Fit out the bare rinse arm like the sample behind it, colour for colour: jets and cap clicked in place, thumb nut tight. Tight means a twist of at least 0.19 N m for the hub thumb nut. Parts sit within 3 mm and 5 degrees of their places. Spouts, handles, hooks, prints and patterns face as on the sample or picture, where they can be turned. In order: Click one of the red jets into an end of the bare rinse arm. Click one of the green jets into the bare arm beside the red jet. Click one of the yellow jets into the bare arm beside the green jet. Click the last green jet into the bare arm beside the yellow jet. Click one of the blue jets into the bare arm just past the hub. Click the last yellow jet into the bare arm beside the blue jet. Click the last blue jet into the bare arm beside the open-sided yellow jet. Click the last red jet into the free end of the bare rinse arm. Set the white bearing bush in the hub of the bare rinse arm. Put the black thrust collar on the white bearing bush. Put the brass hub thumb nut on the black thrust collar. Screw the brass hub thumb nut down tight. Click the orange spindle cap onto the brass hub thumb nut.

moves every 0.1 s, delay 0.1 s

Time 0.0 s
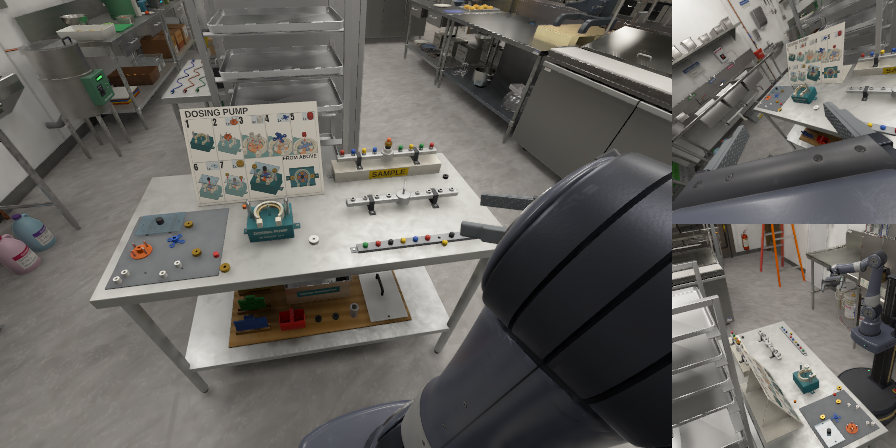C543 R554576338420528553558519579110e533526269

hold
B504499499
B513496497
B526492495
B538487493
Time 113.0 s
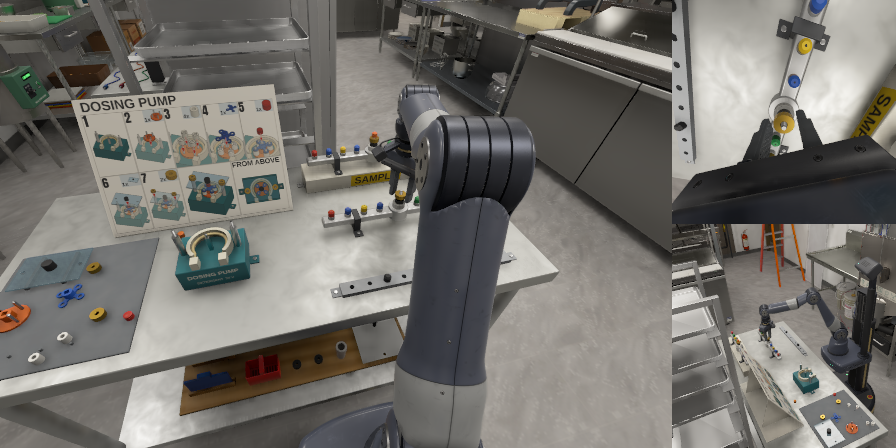C543 R541616399500600500421500561036e535540316

R500500499500446500500
R501499499501446500500
R500499500501446500500
R500499499500445500500
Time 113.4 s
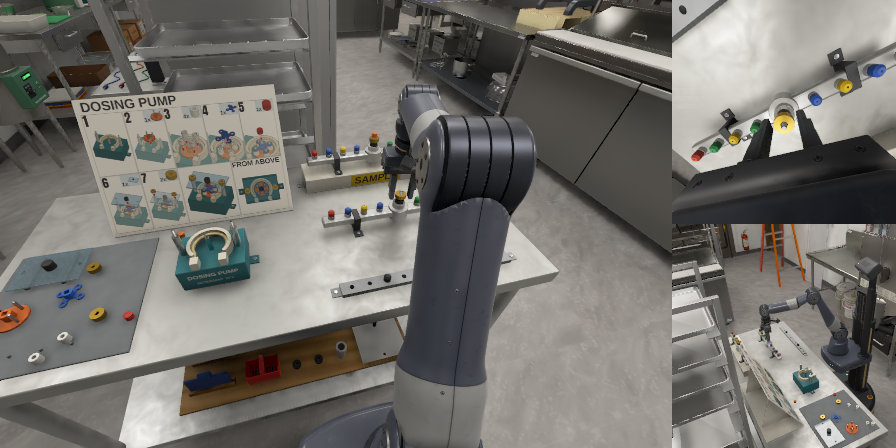C543 R541616399500600501401500484036e535540316

R500500499500446500500
R501500499500446500500
R501499499500446500500
R500499500501446500500
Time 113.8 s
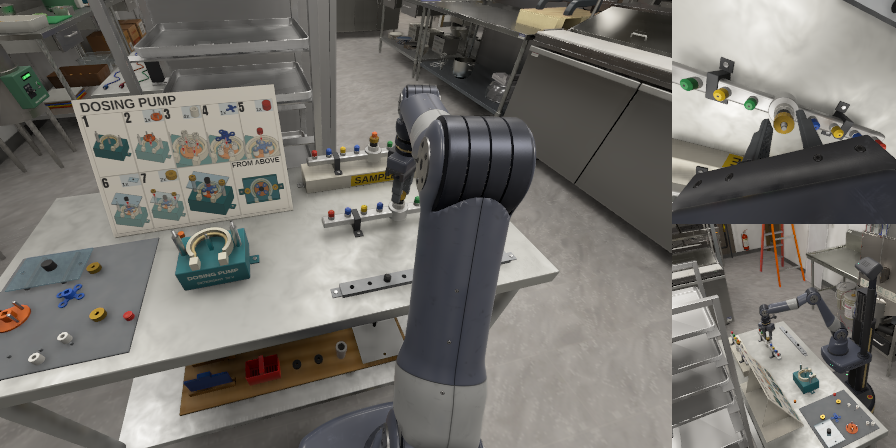C543 R541616399500600500445500416036e535540316

R500499500501446500500
R500499499500446499500
R500499499500446499500
R500500499501447500500
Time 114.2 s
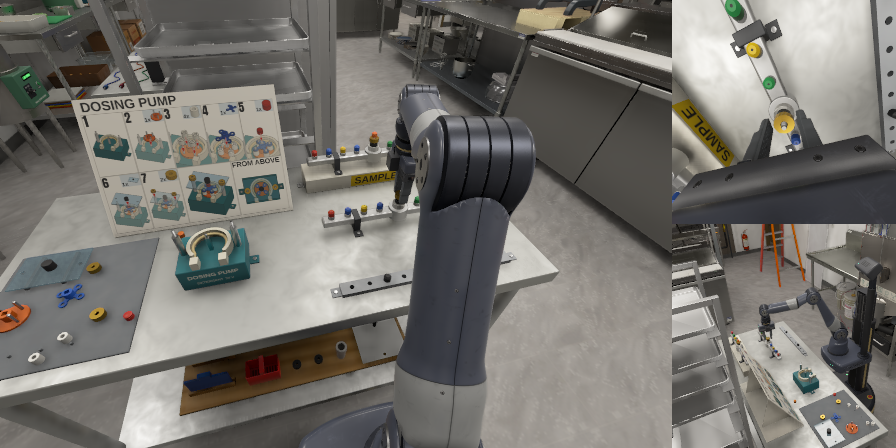C543 R541616399500600500525500403036e535540316

R500500499501447500500
R501499499500447500500
R500499499500455500500
R500499500500468500464
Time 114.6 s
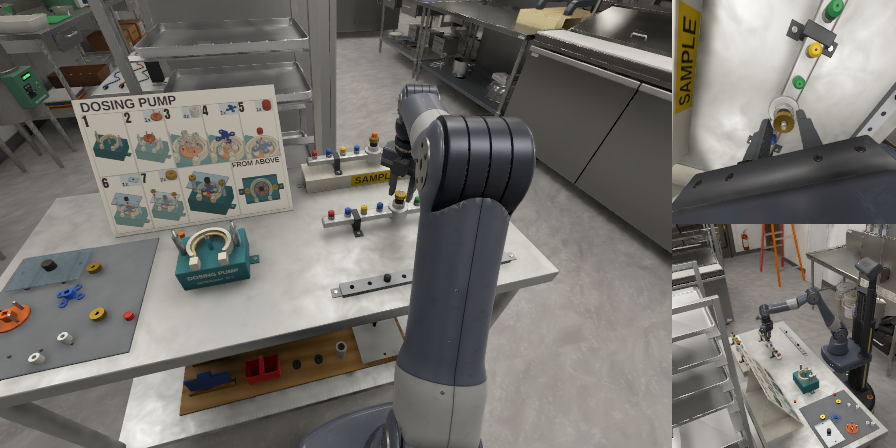C543 R541616399500600500586500449036e535540316

R500499499500495500500
R501500499500523500500
R500500499500542500500
R500500499500551500500
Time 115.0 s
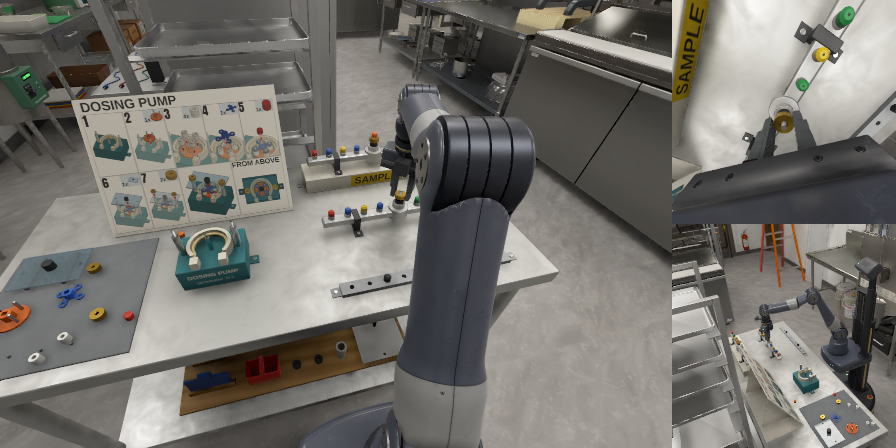C543 R541616399500600500583500444027e535540316

R500500499500554500500
R500500499500554500500
R500500499500554500500
R500500499500554501500
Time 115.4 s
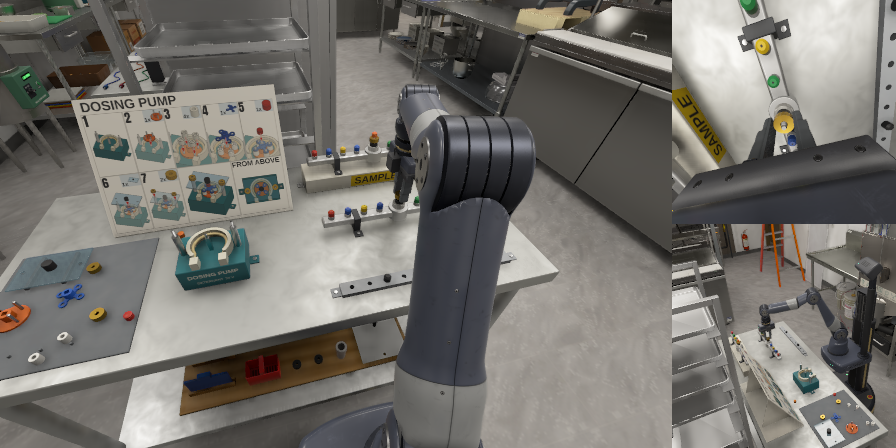C543 R541616399500600500516500401027e535540316

R500500499500553501500
R500500499500554500500
R500500499500554500500
R500500499500554500500
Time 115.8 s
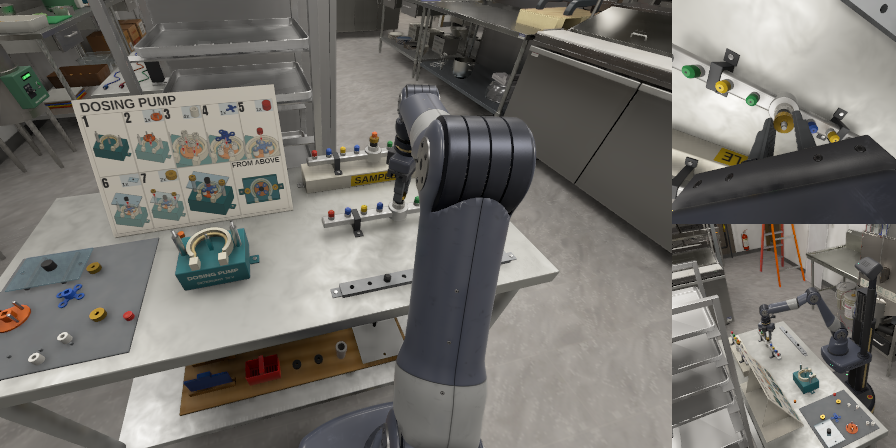C543 R541616399500600500439500421027e535540316

R500500499500554500500
R500500499500554501500
R500500499500554501500
R500500499500555500500
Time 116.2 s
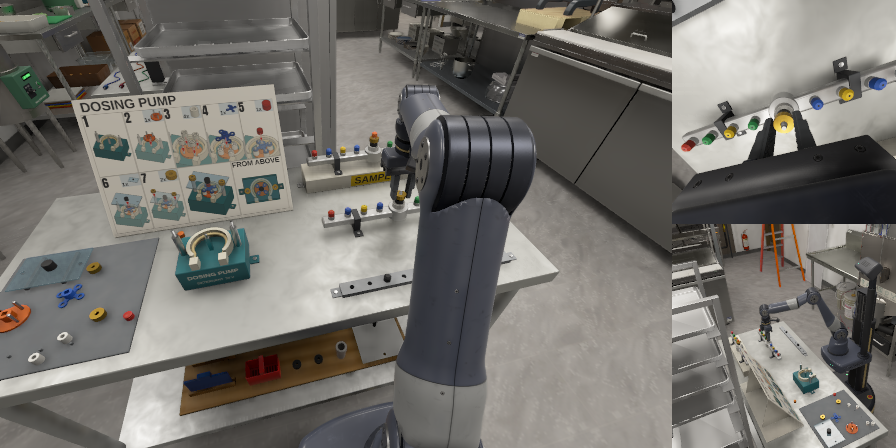C543 R541616399500600501400500491027e535540316

R500500499499554501500
R500500499500553501500
R500500499500554500500
R500500499500554500500
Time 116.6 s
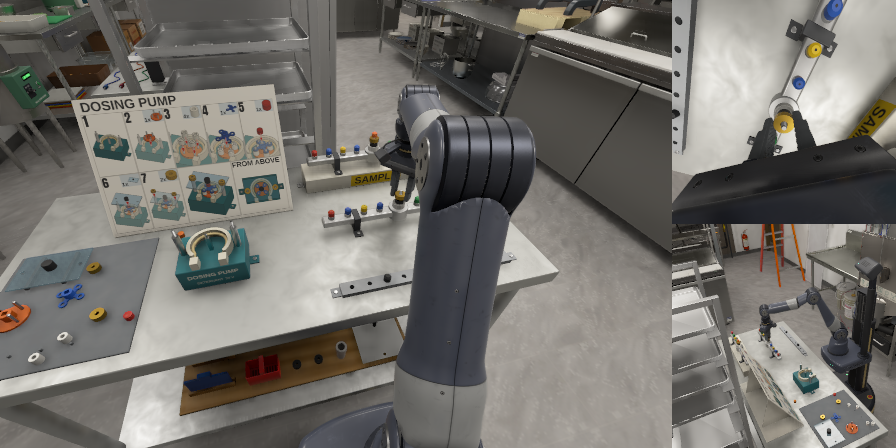C543 R541616399500600500425500566027e535540316

R500500499500555501500
R500500499500554501500
R500500499500555500500
R500500499500553500500
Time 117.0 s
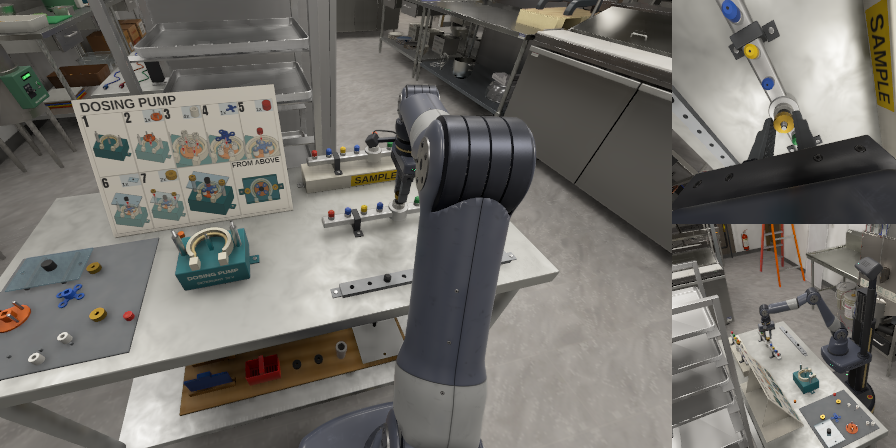C543 R541616399500600500499500600027e535540316

R500500499500553501500
R500500499500554501500
R500500499500555500500
R500500499499552500500
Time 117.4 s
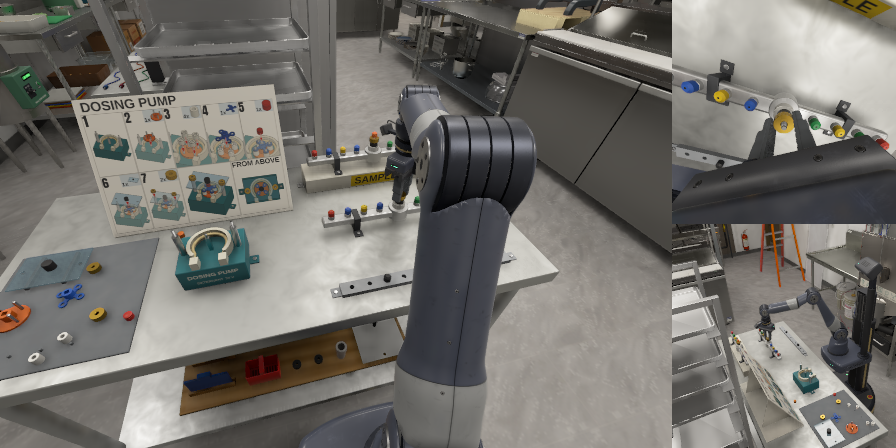C543 R541616399500600501572500569027e535540316

R500500499499545500500
R500500499500535500500
R500500499500519501500
hold
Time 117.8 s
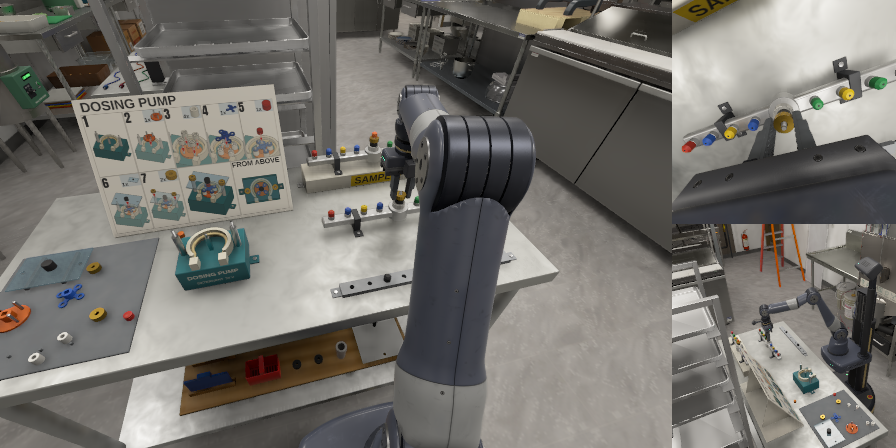C543 R541616399500600500599500516027e535540316

R500500499500501500500
hold
hold
R500500499500485500510
R500500499500469500500
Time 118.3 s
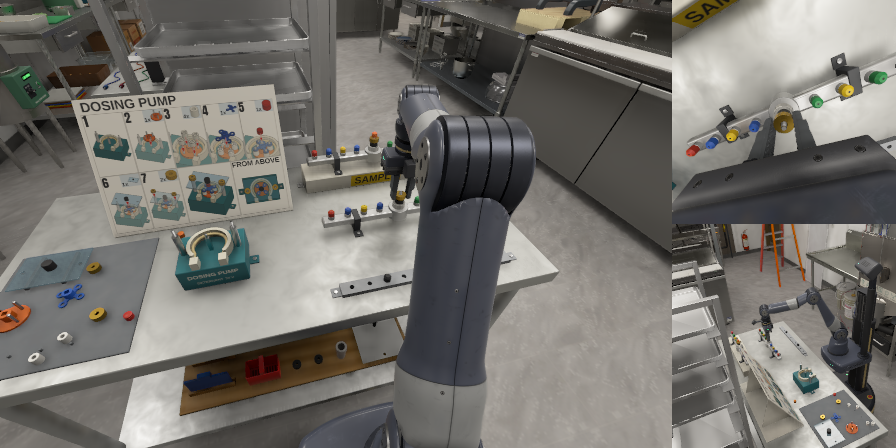C543 R541616399500600500599500513027e535540316

R500499499500457500500
R501499500500450500500
R501499500500447500500
R500499499501447500500
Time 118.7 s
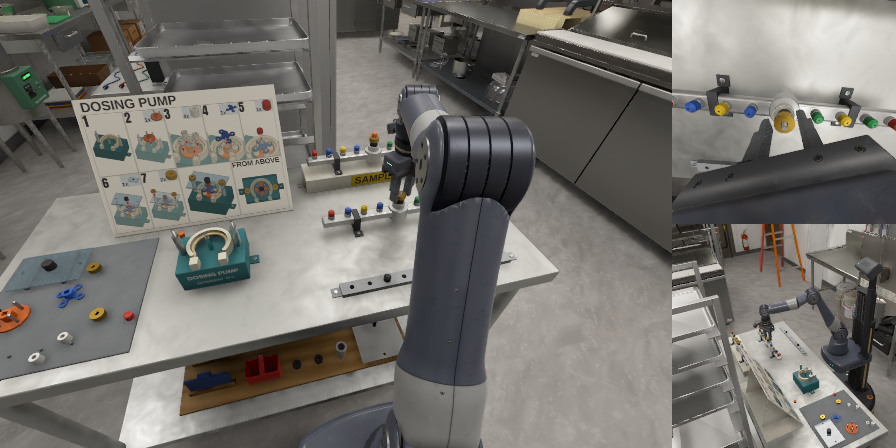C543 R541616399500600500573500568037e535540316

R500499499501445500500
R500499499500446500500
R500500499500446500500
R500500499500446500500
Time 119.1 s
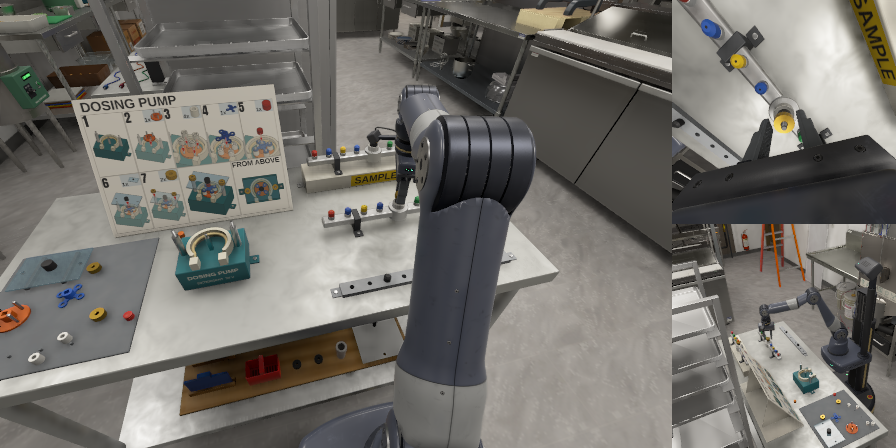C543 R541616399500600500501500600037e535540316

R501499499500446500500
R501499500500446500500
R500500500501446500500
R500500499501446500500
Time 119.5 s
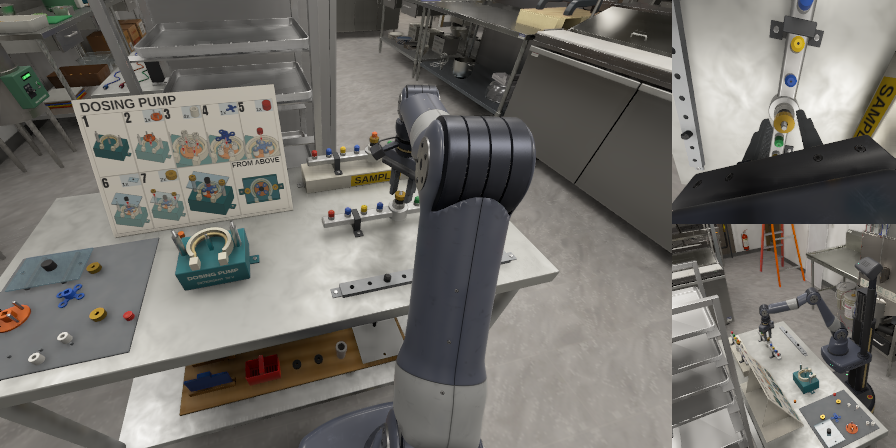C543 R541616399500600500427500568037e535540316

R500499499500446500500
R500499499500446500500
R500500499500446500500
R501499499500447499500
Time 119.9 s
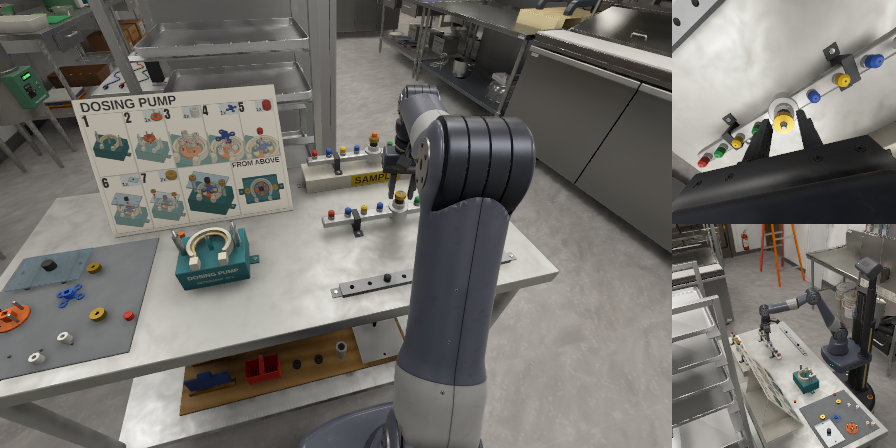C543 R541616399500600500400500493037e535540316

R501499500501446499500
R500499499501446500500
R500500499500446500500
R500500499500446500500
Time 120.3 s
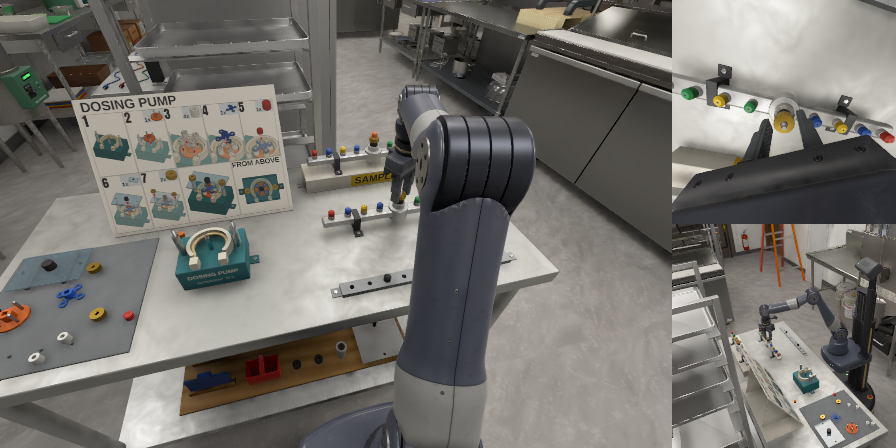C543 R541616399500600501437500422037e535540316

R500499499500446500500
R501499499500445500500
R501499500500445500500
R500500500501446500500
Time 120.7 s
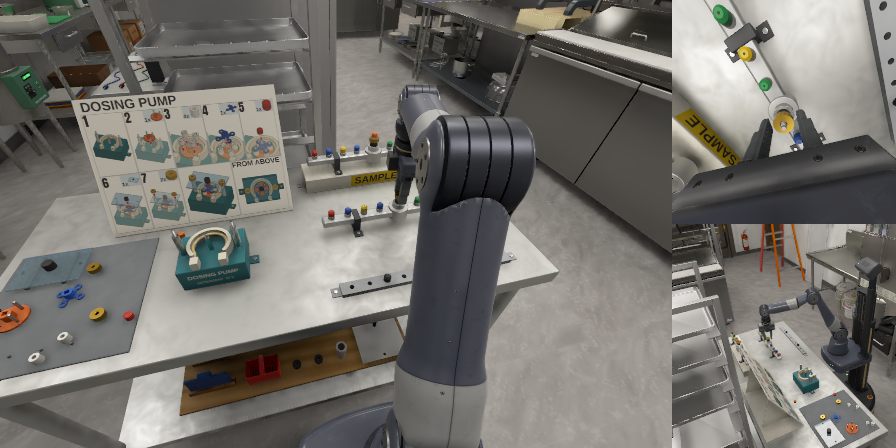C543 R541616399500600500514500401037e535540316

R500500499501447500500
R500499499500448500500
R500499499500455500500
R500499499501468500463
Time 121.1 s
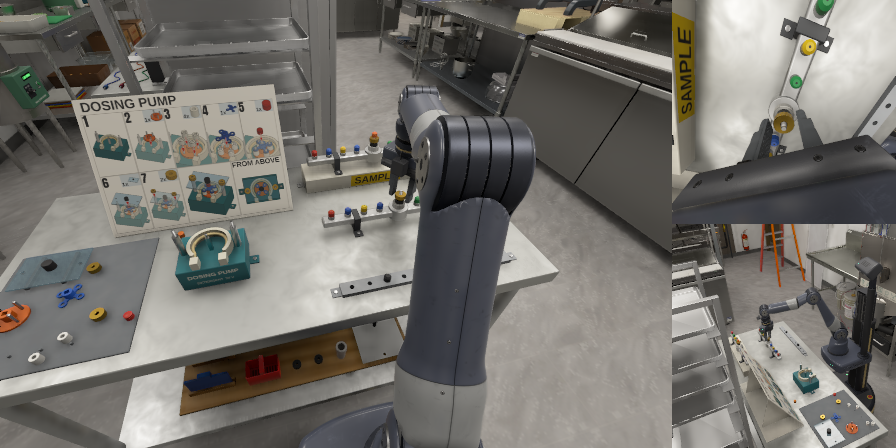C543 R541616399500600500582500443037e535540316

R500499499501496500500
R500500499500523500500
R500500500499541500500
R500500500499551500500
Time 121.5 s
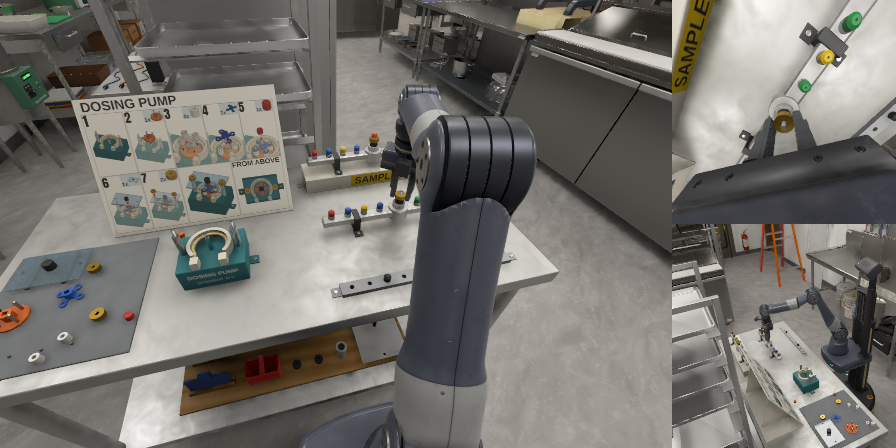C543 R541616399500600501587500452027e535540316

R500500500500554500500
R500500499500553500500
R501500499500554500500
R501500499500555500500
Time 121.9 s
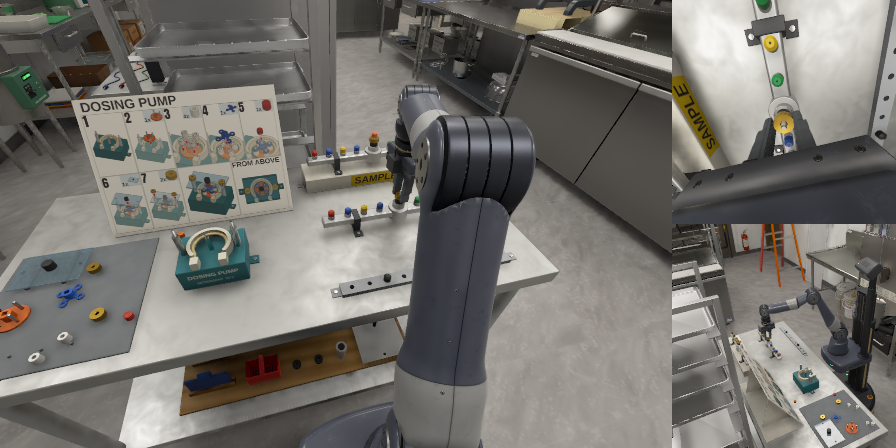C543 R541616399500600500528500404027e535540316

R500500499500555500500
R500500499500554500500
R500500499500554500500
R500500499500554501500
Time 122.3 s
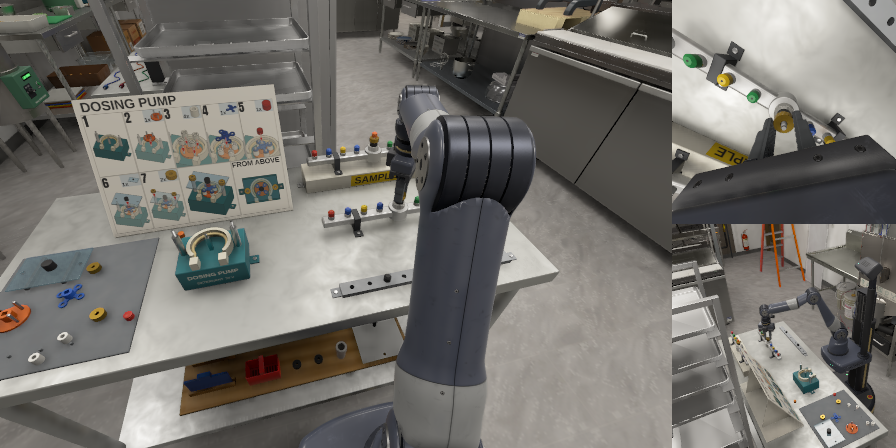C543 R541616399500600501448501415027e535540316

R500500499500554501500
R500500499499555501500
R500500499499555501500
R500500499500554501500
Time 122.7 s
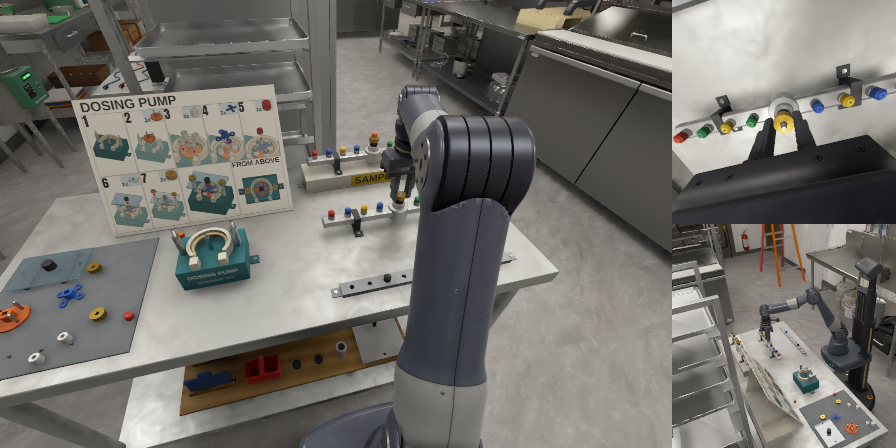C543 R541616399500600500402500480027e535540316

R500500499500553501500
R500500499500554501500
R500500499500555501500
R500500499500554501500
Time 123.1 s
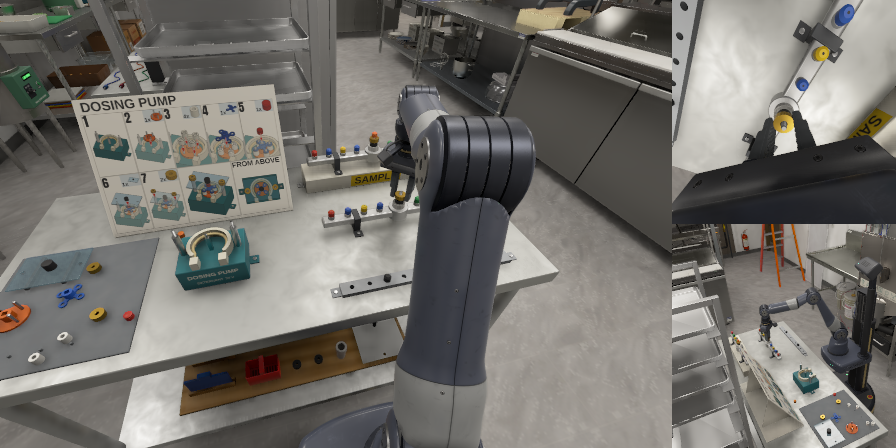C543 R541616399500600500419500559027e535540316

R500500499500553500500
R500500499500553500500
R500500499500554500500
R500500499500555500500
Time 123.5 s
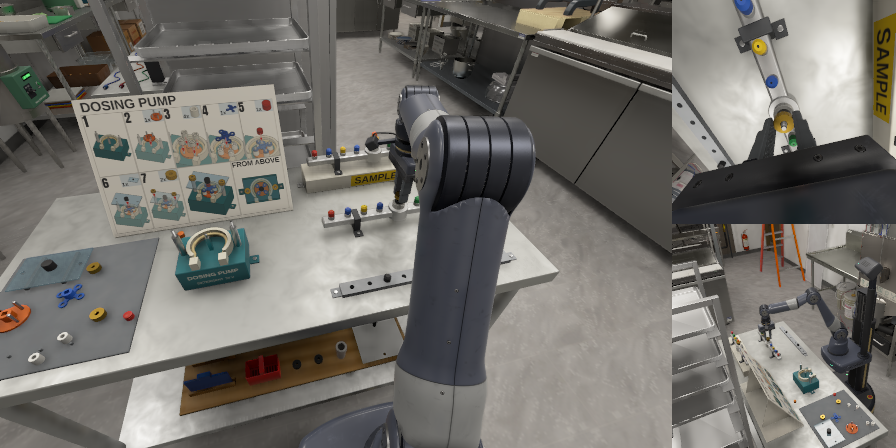C543 R541616399500600500487500599027e535540316

R500500499500554501500
R500500499500553501500
R500500499500554500500
R500500499499553500500
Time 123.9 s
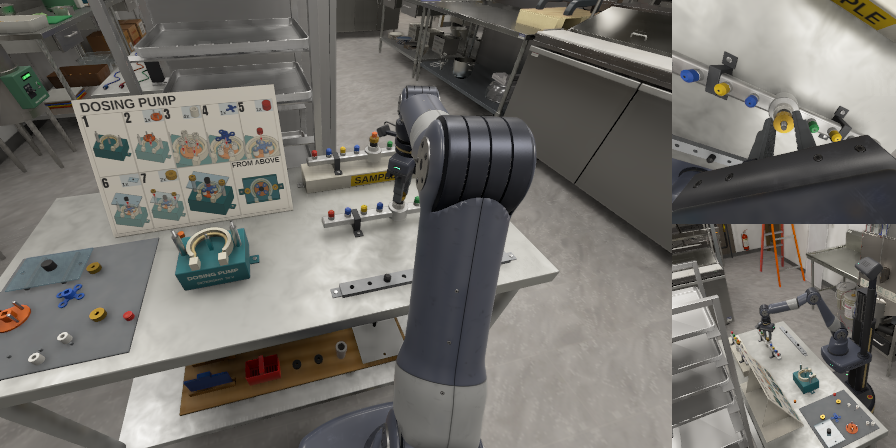C543 R541616399500600501564500577027e535540316

R500500499500545500500
R500500500500535500500
R500500500500519500500
hold
